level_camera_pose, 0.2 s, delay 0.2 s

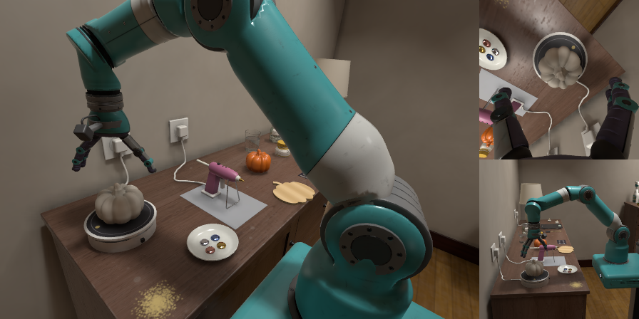R -242 233 445, 0 100 0, -100 0 -3, 106, tips 0 -74 116, 10 73 117, -10 73 117. Camera 400, 3 40 92, 100 -7 0
R439558361500600500400500497106t500500500i500500500m500500500

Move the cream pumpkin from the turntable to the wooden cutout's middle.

R439569361500600500400500497106t500509504i500494504m500494504
